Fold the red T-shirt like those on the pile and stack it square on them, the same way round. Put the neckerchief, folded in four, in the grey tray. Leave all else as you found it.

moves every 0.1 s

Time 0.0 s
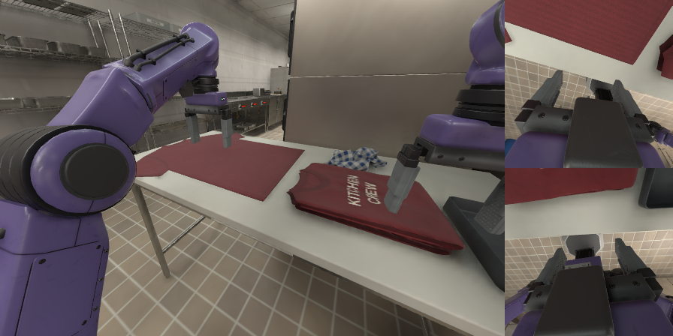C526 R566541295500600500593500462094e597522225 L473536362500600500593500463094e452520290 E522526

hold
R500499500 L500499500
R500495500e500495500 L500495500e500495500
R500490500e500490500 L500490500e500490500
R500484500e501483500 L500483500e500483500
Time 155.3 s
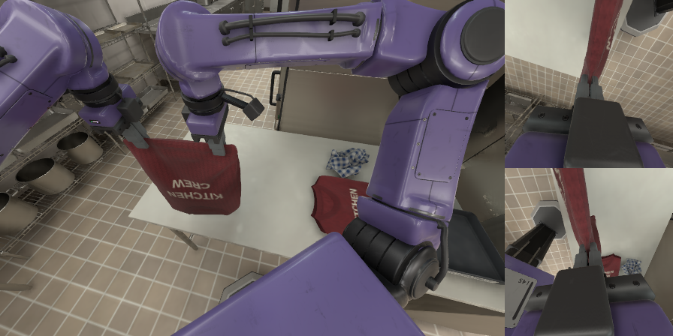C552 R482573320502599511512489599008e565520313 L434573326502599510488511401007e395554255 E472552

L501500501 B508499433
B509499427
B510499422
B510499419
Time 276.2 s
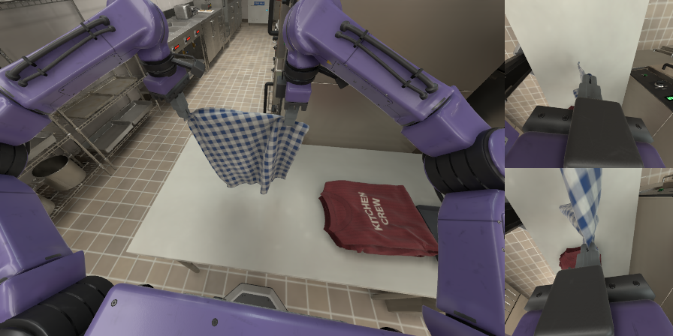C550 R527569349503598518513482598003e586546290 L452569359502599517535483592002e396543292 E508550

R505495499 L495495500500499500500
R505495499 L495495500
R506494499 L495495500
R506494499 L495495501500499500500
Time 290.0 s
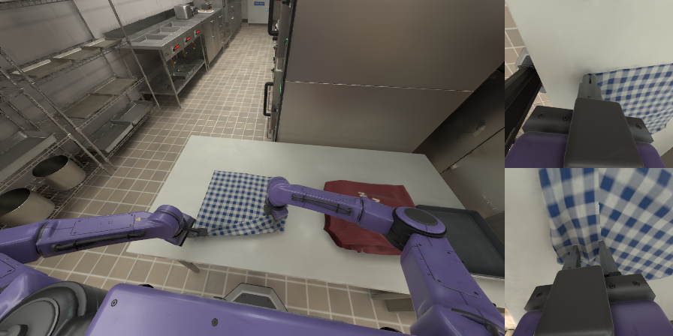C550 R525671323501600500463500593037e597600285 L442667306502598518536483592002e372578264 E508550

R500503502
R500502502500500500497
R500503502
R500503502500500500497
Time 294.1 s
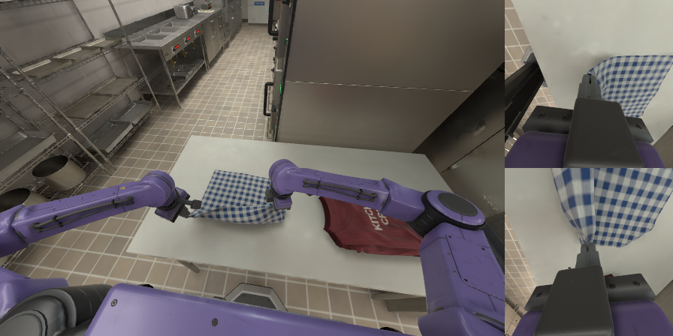C550 R525644323501600509487491599003e602584287 L440644316502599513536487592002e371575262 E508550

R502453502505512500500e505469501 L499451531
R501455503505510500500e503472501 L499452534502500500500
R501457509505508501500 L500453536503500500500
R502459516505506501500 L501455538504500500500
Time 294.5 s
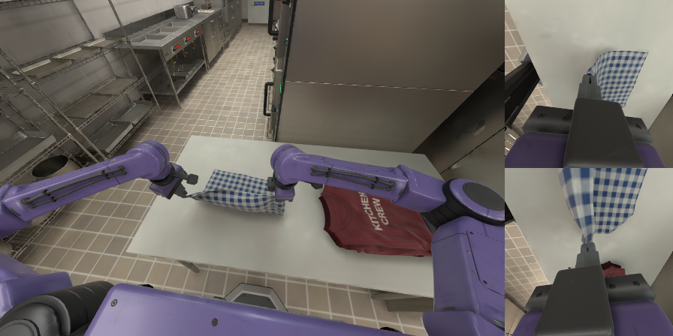C550 R525626324502599516501484599003e603574287 L440626329502599516536484592002e373571267 E508550

R503461525505506501500 L502457540505500499500
R504462532505505500500e492482504 L502457542505500499500
R504463537505505500500e490485505 L503458543505500499500
R504464540505505500500e490488505 L503458544505500500500
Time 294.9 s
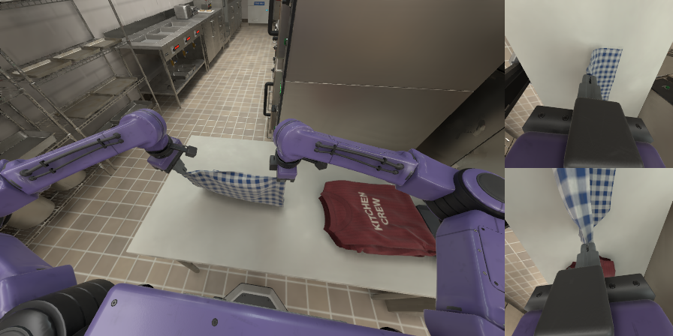C550 R527613335503598521507479597003e601567288 L441611343503598521536479591002e376566275 E508550

R505464541505505500500e488486505 L504459544506500500500e515487525
R505463541506505500500e487485505 L504459544506500500500
R506463540506503500500e486485505 L505459544506500499500
R505462539507502500500e486488505 L505459544507500499500
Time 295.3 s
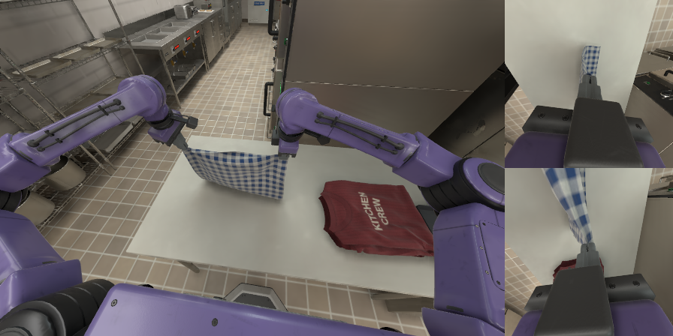C550 R528600350504596527512473595003e596562290 L442596358504596527536473589002e382561283 E508550

R505462538507501500500 L505458544508500499500
R505462538508501499500 L506458543508500499500
R505462539508500499500 L506458544508500499500
R505462540508500499500e479490506 L506460543508500499500
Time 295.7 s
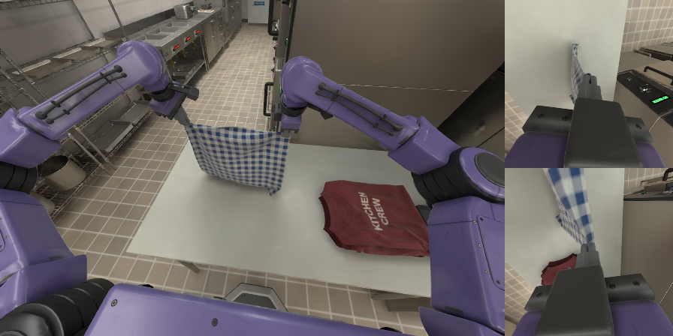C550 R530587363505594535512465593003e591558292 L444582374505593535535465587002e389555291 E508550

R505464539507500499500e477491506 L505462542508500499500
R505468536507500499500e477493506 L504466538507500499500
R504474530506500499500 L504473531506500500500
R503481522505500500500 L503480523505500500500
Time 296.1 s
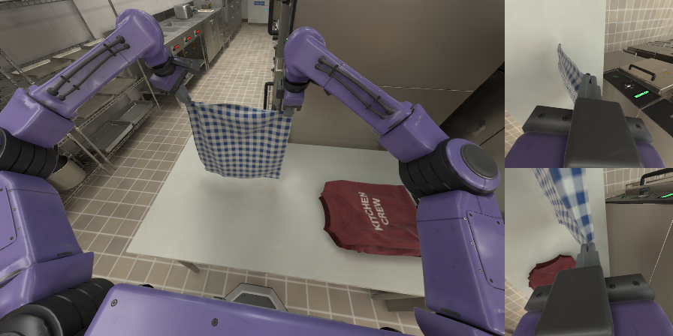C550 R532576375506591541512458590003e583555293 L446571386506591542535459584002e398550297 E508550

R501488513 L502488514
hold
hold
hold
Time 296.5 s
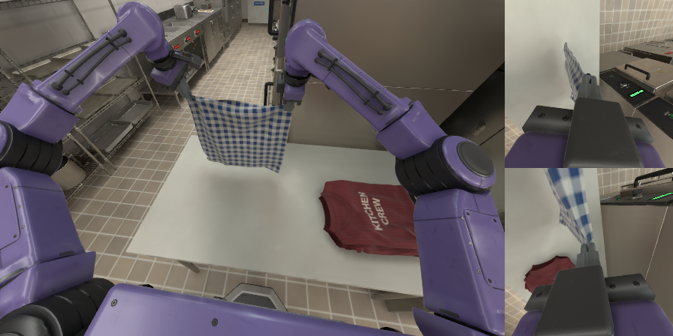C550 R532574377506590543512456589003e580553294 L446569389506590544535457583002e401549299 E508550

hold
hold
R501500500
hold
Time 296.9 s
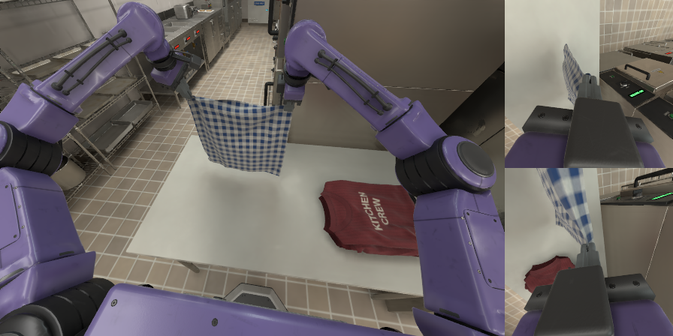C550 R532574377506590543512456589003e580553294 L446569389506590544535457583002e401549299 E508550

hold
hold
hold
hold
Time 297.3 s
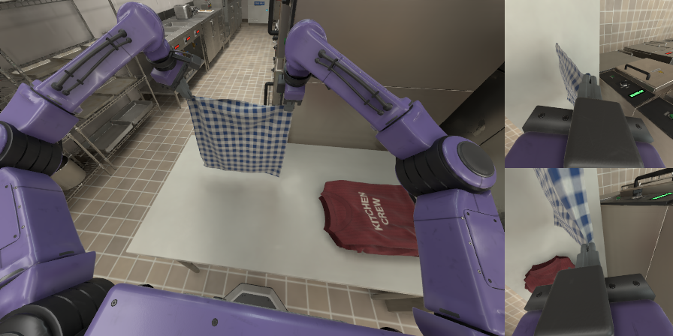C550 R532574377506590543512456589003e580553294 L446569389506590544535457583002e401549299 E508550

hold
hold
hold
hold
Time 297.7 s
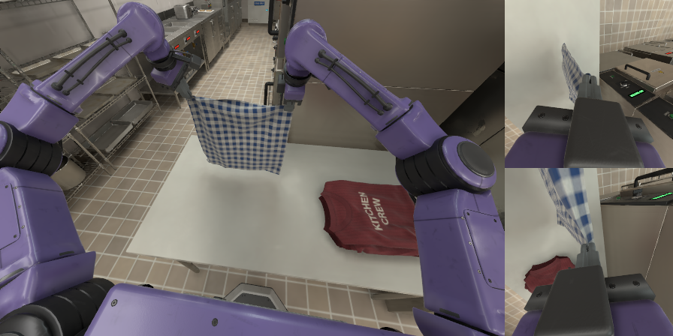C550 R532574377506590543512456589003e580553294 L446569389506590544535457583002e401549299 E508550

hold
hold
hold
hold
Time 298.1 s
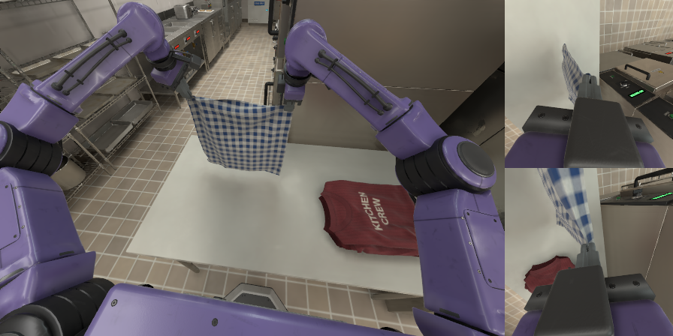C550 R532574377506590543512456589003e580553294 L446569389506590544535457583002e401549299 E508550

hold
hold
hold
hold
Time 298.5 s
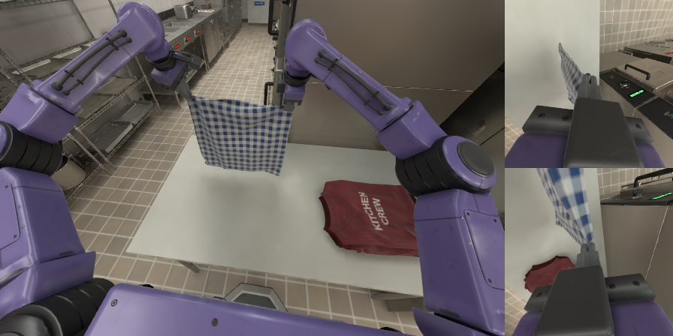C550 R532574377506590543512456589003e580553294 L446569389506590544535457583002e401549299 E508550

hold
hold
hold
hold
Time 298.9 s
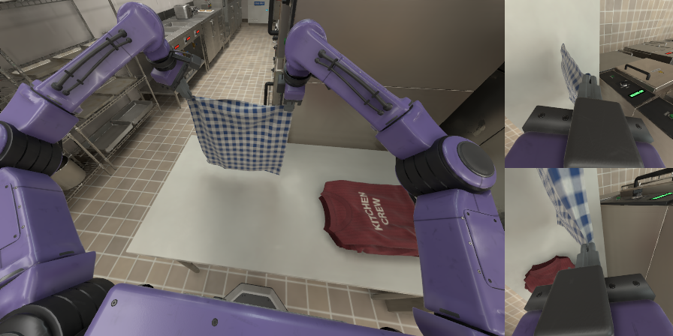C550 R532574377506590543512456589003e580553294 L446569389506590544535457583002e401549299 E508550

hold
hold
hold
hold
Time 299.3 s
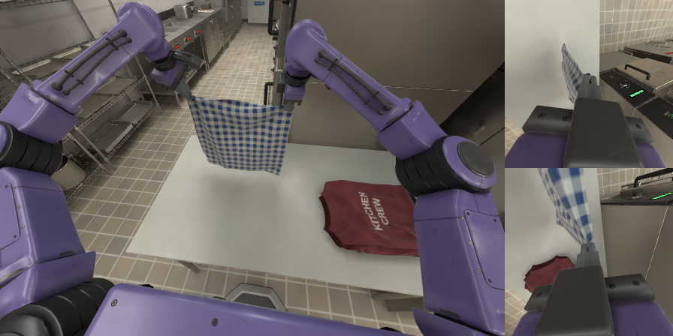C550 R532574377506590543512456589003e580553294 L446569389506590544535457583002e401549299 E508550

hold
hold
hold
hold
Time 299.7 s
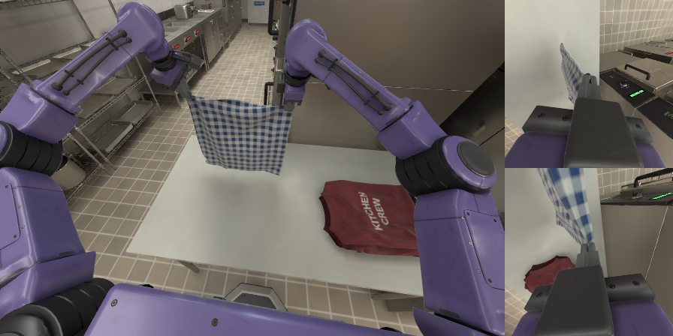C550 R532574377506590543512456589003e580553294 L446569389506590544535457583002e401549299 E508550

hold
R499500498 L500499498
R497500491498500500500 L497500491499501500500
R495500482496500500500 L494500482497501501500
R492500470494500500500e508496497 L490500470494502502500e485501489
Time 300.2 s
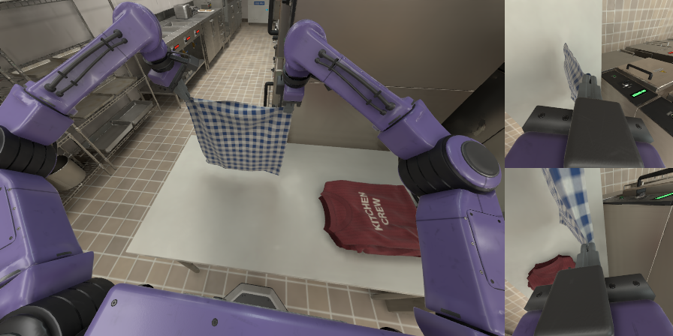C550 R531575374506591541512459590003e581553293 L445569385506591542536459584002e399549297 E508550

R488500461492500501500e511495496 L488500461492503502500e483502486
R487500456491500501500e511493494 L487501455490504502500
R487501454491500501500e511490493 L487501453490504502500
R488501454490500501500e510490493 L487501453490504503500
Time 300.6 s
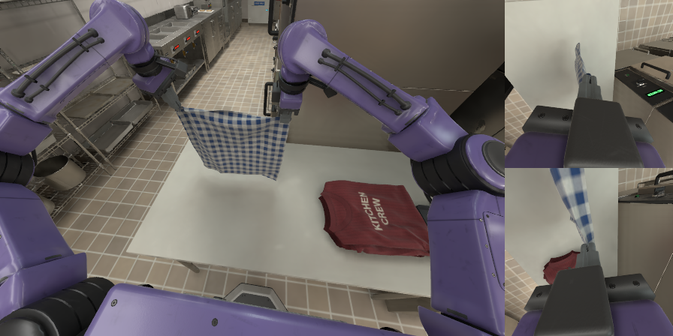C550 R526575359504595532512467594003e585551292 L441569370505594533541468586002e392550292 E508550

R489502454490500501500 L488502453490503503500
R489501454490500501500 L489502453490504503500
R489502453490500501500 L489502453490504502500
R490502453490500501500e508489492 L490502453490505502500
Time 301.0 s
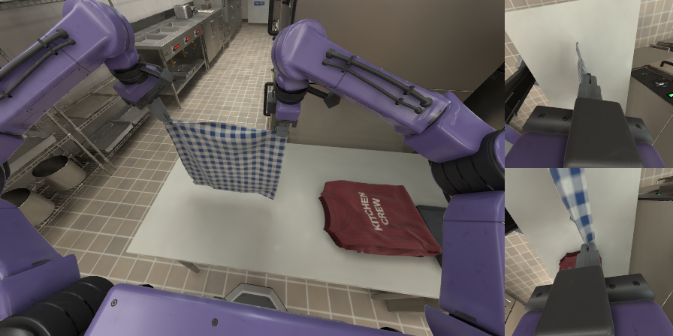C550 R522576344503598522513478597003e588547289 L437570354503597522546479586002e386550284 E508550

R490503453491499501500 L490503453490505502500
R491505454491500501500 L491504454491505502500
R491506454491500501500 L491506454491505502500e486501476
R491507454491500501500 L491507454491505502500e486501474
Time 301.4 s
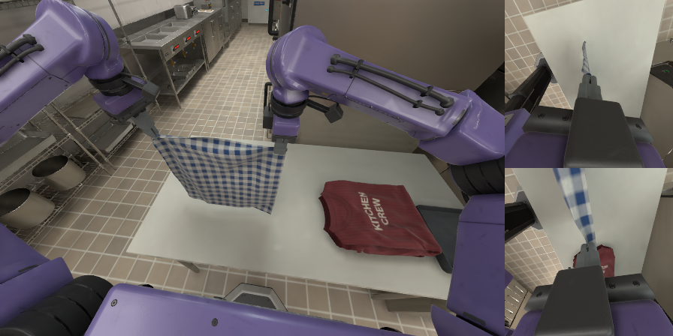C550 R519577328502599512513488598003e591543286 L434572338502599512551488585002e381551277 E508550

R491507453491500501500 L491508453491505502500e487501474
R491508453491500501500 L491509453491505501500
R492509454491500501500e507498496 L492509454491506501500
R493510457492500501500e506500497 L493509457491506501500
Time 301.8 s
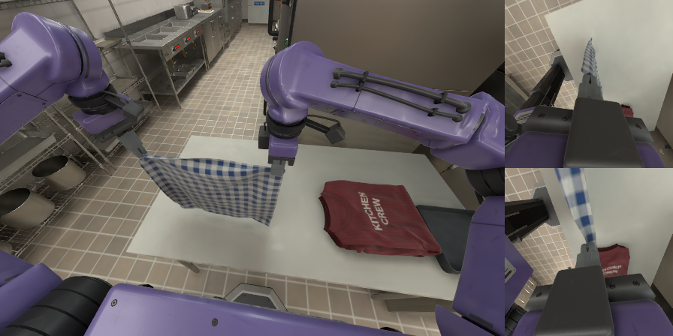C550 R517580314501600503513497599003e594541284 L431574325501600504556496583002e376553268 E508550

R494509461493500501500e505501498 L494509461492505502500
R495508468494500501500 L495508468493504501500
R497505476495500501500 L497506476495503501500
R498503486 L498503485
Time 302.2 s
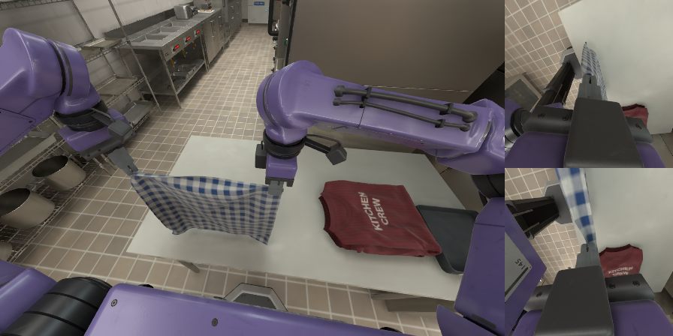C550 R515583301500600496513504599003e595541283 L429577312500600496560503580002e373558264 E508550

hold
hold
R500500500
hold
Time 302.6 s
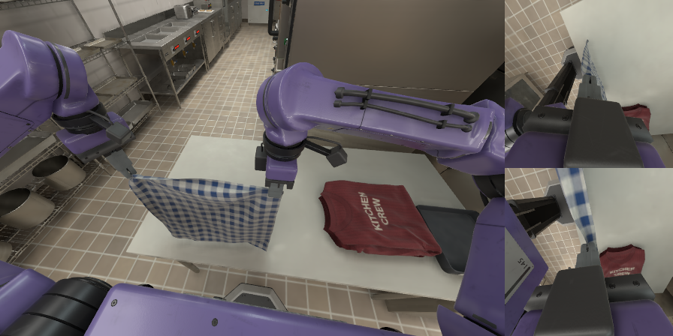C550 R515583300500600495513505599003e595541283 L429578311500600495561504579002e373559263 E508550

hold
hold
hold
hold
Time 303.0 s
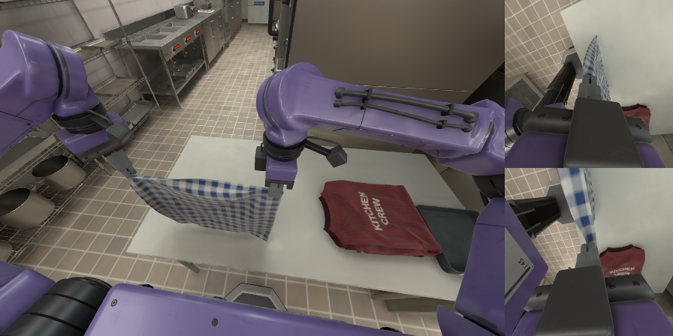C550 R515583300500600495513505599003e595541283 L429578311500600495561504579002e373559263 E508550

hold
hold
hold
hold
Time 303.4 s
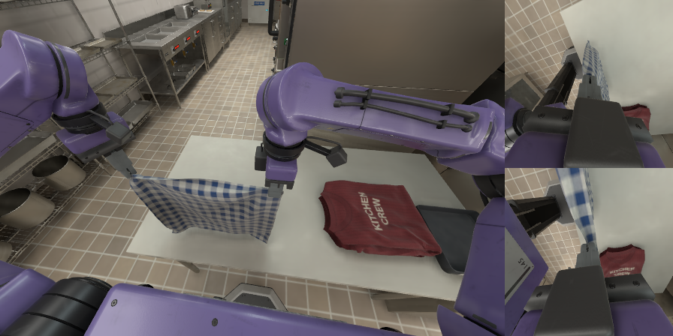C550 R514583300500600495513505599003e595541283 L429578311500600495561504579002e373559263 E508550

hold
hold
hold
hold
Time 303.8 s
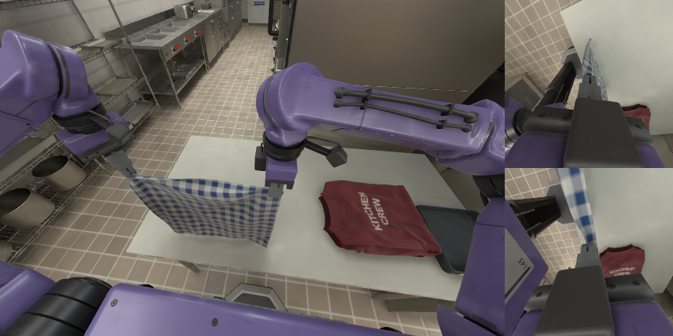C550 R514583300500600495513505599003e595541283 L429578311500600495561504579002e373559263 E508550

hold
hold
R500508501 L501508501
R500516503 L501515504499500501500
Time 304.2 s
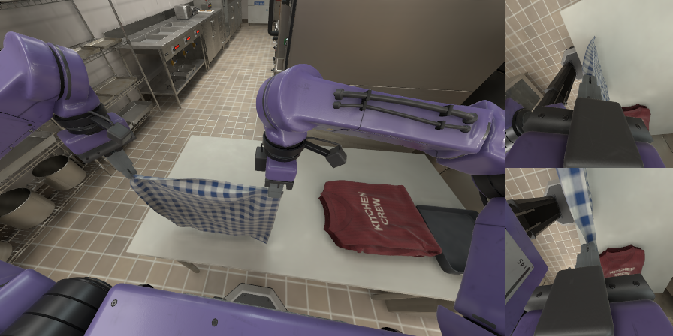C550 R514584301500600495513505599003e595541283 L429579311500600495561504579002e373559263 E508550

R503524509 L504523510499499501500
R506526517e505521507 L507526518500497501500
R511525525e507524507 L511526525500496500500
R515523530 L515523530501496500500
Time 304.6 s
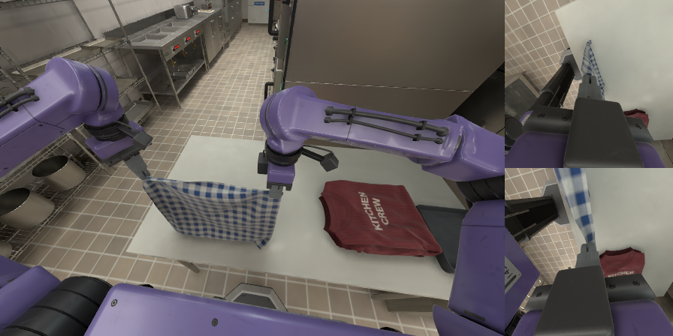C550 R517593306500600494513506599003e597547285 L431587317499600494558506581002e374559265 E508550

R517520533501500500500 L517520532501495500500
R518519533502500500500 L518518533502495500500
R515519532e505519503 L515519532503494500500
R513520531502500500500e503519504 L513520532503495499500
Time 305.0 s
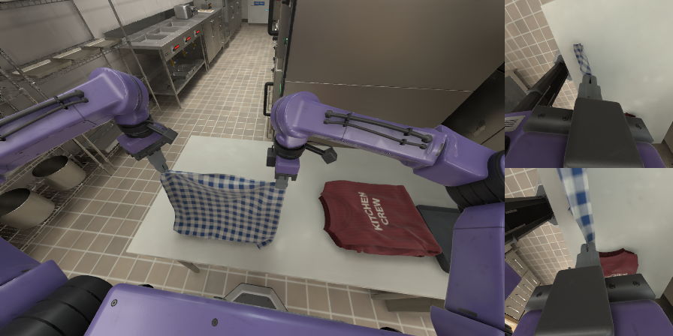C550 R522600318499600496513504599003e599554286 L437594328499600495553505585002e378554273 E508550

R510523530502500500500e500522506 L510523531503495499500
R508525530503500499500 L508525531503495499500
R506528529503500499500 L507527530503495500500
R506528529503500500500 L506528530503495500500
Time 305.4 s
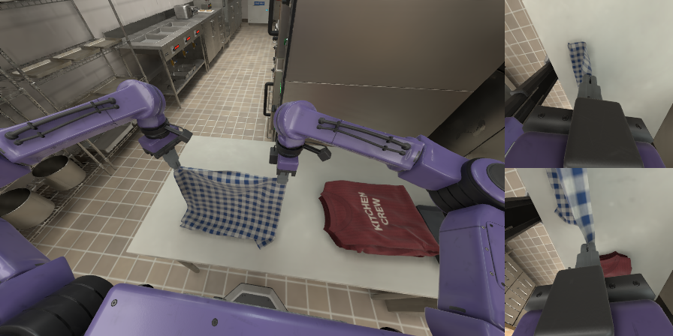C550 R525609328500600498513502599003e599561288 L440603339499600498548502588002e381553279 E508550

R505528529503500500500 L505527530503496500500e510505518
R505527529 L504527530503496499500
R504527530502500500500e492521506 L504527530502496499500
R503527530502500500500e491522506 L504527530502495499500
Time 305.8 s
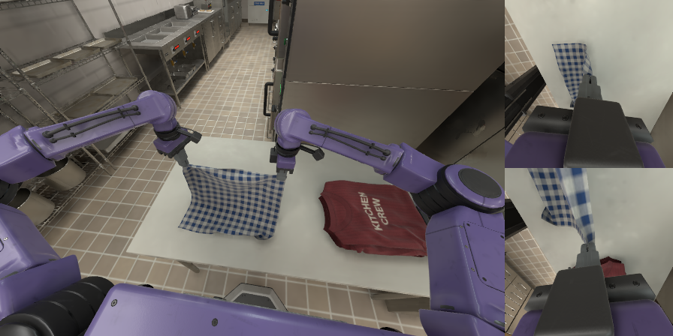C550 R527618338500600500512500599003e596568291 L441613349500600500543500590002e385555285 E508550

R503527530503500500500e490522506 L504527530502495500500
R504526530e489520505 L504526530503495500500e509504512
R504526530503500500500e488519505 L504526530503495500500e515506518
R504525530503500500500e486517505 L504525531503495499500e516507519
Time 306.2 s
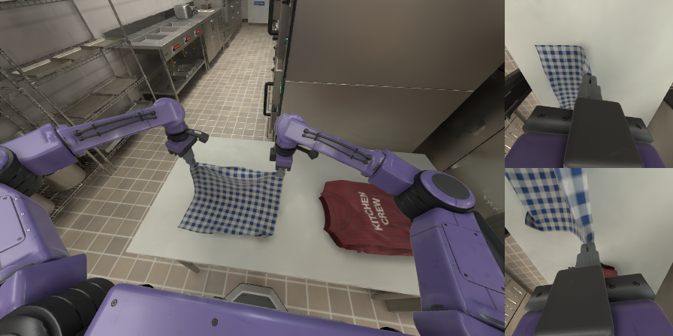C550 R528626347500600502512498599003e592575292 L442621358500600502539498592002e390556292 E508550

R503526531503500500500e485516505 L504526532503495499500
R504525531503500500500e484516505 L504525532503495499500
R503523530504500500500 L504523530504495499500
R504521527 L504520527504495499500
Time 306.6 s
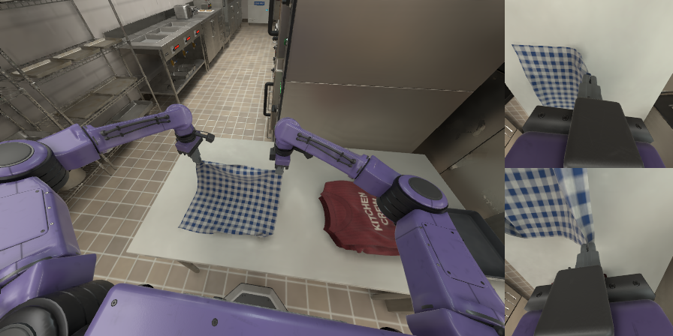C550 R530637359501600506512494599003e587581294 L444631370501600506533494594002e396559298 E508550

R503516522503500500500 L503516522503496499500
R502512516502500500500 L502512517502496500500
R501506510 L501506510
L501503504501499500500
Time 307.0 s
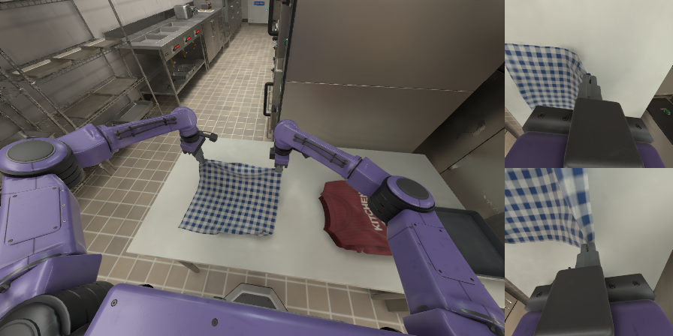C550 R530641365501600508512492599003e583583295 L445635376501600508529492595002e401561302 E508550

hold
hold
L500499500
hold
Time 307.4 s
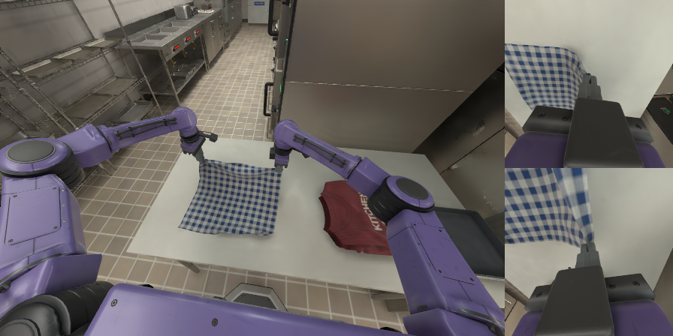C550 R530641365501600508512492599003e583583295 L445635376501600508530492595002e401561302 E508550

R500500500
hold
hold
R501500505503500499500 L501500504503499500500
R501500511506500499500 L501500509505499499500
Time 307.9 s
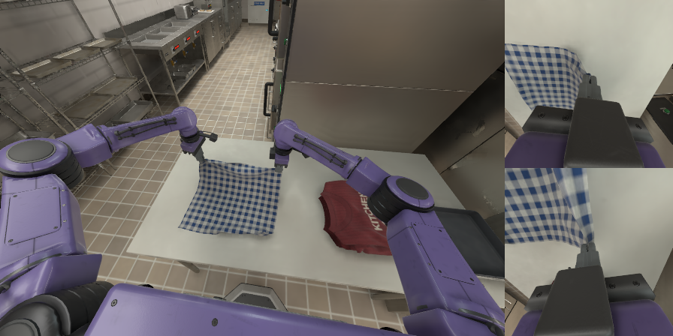C550 R530641365501600509512491599003e583583295 L445635376501600509529491595002e401561302 E508550

R502501520509500499500 L502500516509500499500
R503501525511500499500e496504501 L502501520511500498500
R504501529513500498500e495505501 L503501523513500498500
R504501529514501498500e495506501 L503501524514500498500
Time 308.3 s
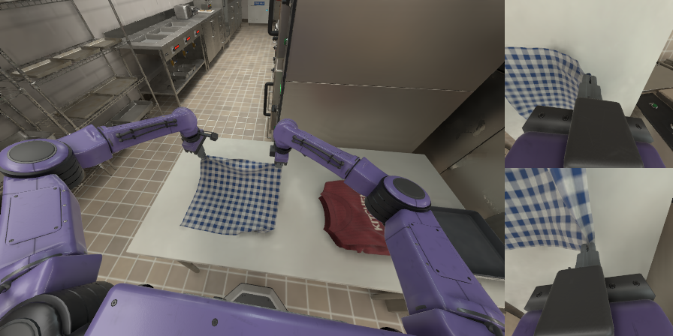C550 R531641373503598520512480597003e581583296 L445635382502598520529480594002e400562302 E508550

R503500528513501498500 L503500523513500498500
R503500525512500499500 L503500520512500498500e498507500
R503500520509500499500 L502500516509500499500
R502500515507500499500 L502500512507500499500
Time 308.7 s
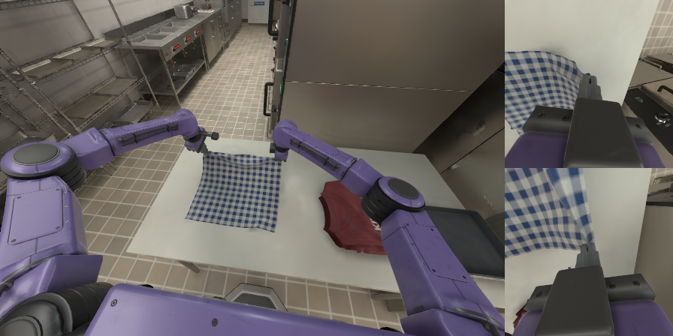C550 R532641382505594534512466593003e580584296 L446635390504594534529467590002e400564302 E508550

hold
hold
R500500500501500500500 L500499500501500500500
R500500500
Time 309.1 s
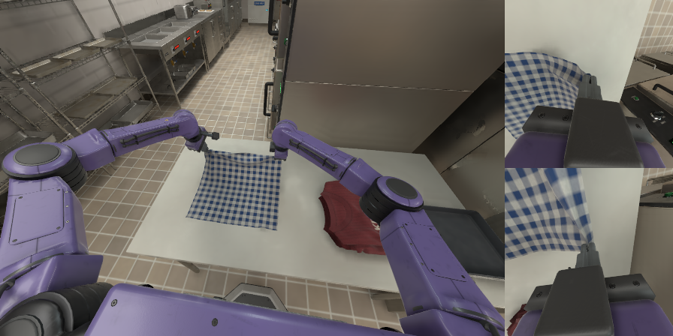C550 R533641384505593537512463592003e579584296 L447635391505593537528463589002e400564302 E508550

hold
L500500500
hold
hold
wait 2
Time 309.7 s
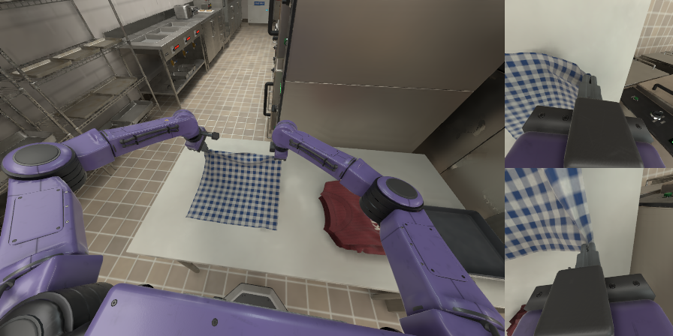C550 R533641384505593537512462592003e579584296 L447635391505593537529463589002e400564302 E508550

R499500492499500501500 L498500493499500500500
R497500483497500501500 L496501484497500500500
R496500471494500501500 L493501473495500500500
R495500463492500501500e517501495 L492501465493500501500
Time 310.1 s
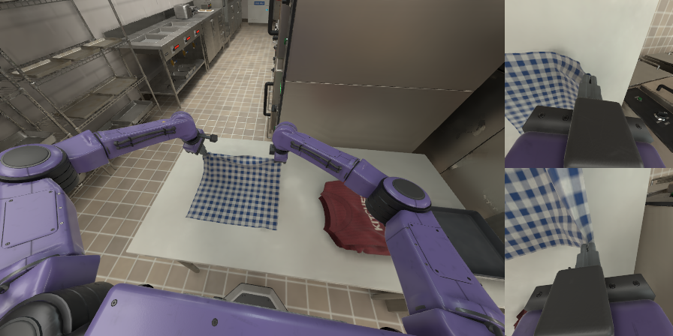C550 R532641379504594535512465593003e582584295 L446636387505594535529466589002e398563300 E508550

R494500458492500501500 L490502461492500501500
R494500457492500501500 L491503460492500501500
R495501458494500501500 L492504460494500501500e480500481
R495501458 L492505460496500501500e479503479
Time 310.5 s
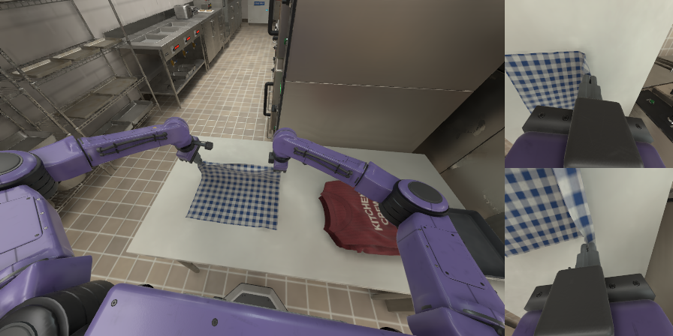C550 R529641364503596526513473596003e589583293 L442637372504596526529474592002e391562294 E508550

R495503458 L492506460e477506476
R494504458 L493506460500500500500
R495505460500500500500e516501492 L493507461
R495507461501500500500e516504491 L494510462502500500500
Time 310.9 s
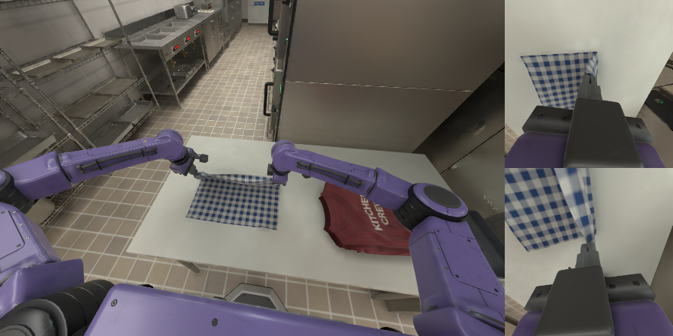C550 R528643350503596526513474596003e596583290 L440639359503596526529474592002e383564286 E508550

R496512463502500499500e513506492 L494514464502500500500
R496516465503500499500e510507493 L495518466503500500500
R496521468504500499500e509509493 L495522468504500499500
R496524470504500499500e508512493 L495526469504500499500
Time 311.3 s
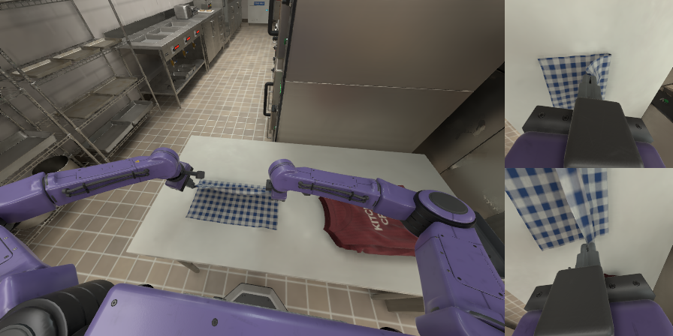C550 R526648338503595530512470594003e600585288 L438646347504595530529470591002e377569277 E508550

R496526473505500500500 L495529471505500499500
R497527475505500499500 L496530474505500499500
R498528478505500499500 L496532477506500499500
R498529480505500499500e500516495 L497533480506500499500
